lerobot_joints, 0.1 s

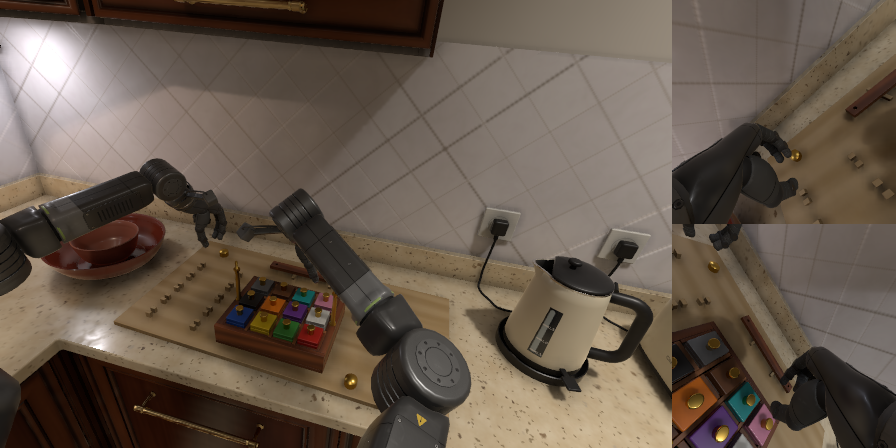R joints 94 13 -70 72 51 -87 32, 632 -49 123, 7 -24 -97, 96 28 0, 15, tips 15 26 124, 15 68 126, 7 44 71, -10 40 65, -22 39 58. L joints 101 32 -88 55 80 -64 20, 698 256 95, -1 -1 -100, -100 9 1, 29, tips 15 -25 124, 24 -69 126, 6 -69 125, -10 -40 66, -21 -39 60. Torso joints 274. Base. Camera 46 -227 588, 85 20 -49, 28 -96 8
{"right_j1.pos": 94.1, "right_j2.pos": 12.9, "right_j3.pos": -70.4, "right_j4.pos": 71.5, "right_j5.pos": 50.7, "right_j6.pos": -87.1, "right_j7.pos": 31.8, "right_grip.pos": 15, "right_thumb_x.pos": 14.8, "right_thumb_y.pos": 26.0, "right_thumb_z.pos": 124.3, "right_index_x.pos": 15.0, "right_index_y.pos": 67.7, "right_index_z.pos": 125.7, "right_middle_x.pos": 6.7, "right_middle_y.pos": 43.7, "right_middle_z.pos": 70.9, "right_ring_x.pos": -9.9, "right_ring_y.pos": 40.4, "right_ring_z.pos": 64.8, "right_little_x.pos": -21.5, "right_little_y.pos": 39.0, "right_little_z.pos": 58.4, "left_j1.pos": 100.5, "left_j2.pos": 32.3, "left_j3.pos": -87.6, "left_j4.pos": 55.4, "left_j5.pos": 79.8, "left_j6.pos": -63.9, "left_j7.pos": 20.4, "left_grip.pos": 31, "left_thumb_x.pos": 15.1, "left_thumb_y.pos": -24.6, "left_thumb_z.pos": 124.2, "left_index_x.pos": 23.6, "left_index_y.pos": -68.9, "left_index_z.pos": 125.5, "left_middle_x.pos": 6.3, "left_middle_y.pos": -69.1, "left_middle_z.pos": 125.5, "left_ring_x.pos": -9.6, "left_ring_y.pos": -40.3, "left_ring_z.pos": 66.0, "left_little_x.pos": -21.4, "left_little_y.pos": -39.2, "left_little_z.pos": 59.6, "t1.pos": 274.5, "forward.pos": 0.0, "left.pos": 0.0, "turn_left.pos": 0.0}

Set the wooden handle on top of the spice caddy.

{"right_j1.pos": 93.8, "right_j2.pos": 9.5, "right_j3.pos": -67.7, "right_j4.pos": 62.4, "right_j5.pos": 51.5, "right_j6.pos": -84.1, "right_j7.pos": 33.9, "right_grip.pos": 15, "right_thumb_x.pos": 14.9, "right_thumb_y.pos": 26.1, "right_thumb_z.pos": 124.3, "right_index_x.pos": 14.8, "right_index_y.pos": 68.1, "right_index_z.pos": 125.7, "right_middle_x.pos": 5.7, "right_middle_y.pos": 43.7, "right_middle_z.pos": 72.6, "right_ring_x.pos": -9.9, "right_ring_y.pos": 40.0, "right_ring_z.pos": 65.2, "right_little_x.pos": -21.5, "right_little_y.pos": 38.9, "right_little_z.pos": 59.7, "left_j1.pos": 97.8, "left_j2.pos": 22.5, "left_j3.pos": -86.9, "left_j4.pos": 37.5, "left_j5.pos": 78.9, "left_j6.pos": -60.4, "left_j7.pos": 16.1, "left_grip.pos": 31, "left_thumb_x.pos": 15.2, "left_thumb_y.pos": -24.5, "left_thumb_z.pos": 124.2, "left_index_x.pos": 23.6, "left_index_y.pos": -69.1, "left_index_z.pos": 125.5, "left_middle_x.pos": 6.3, "left_middle_y.pos": -68.9, "left_middle_z.pos": 125.0, "left_ring_x.pos": -9.7, "left_ring_y.pos": -39.7, "left_ring_z.pos": 66.0, "left_little_x.pos": -21.4, "left_little_y.pos": -39.2, "left_little_z.pos": 60.2, "t1.pos": 274.5, "forward.pos": 0.0, "left.pos": 0.0, "turn_left.pos": 0.0}
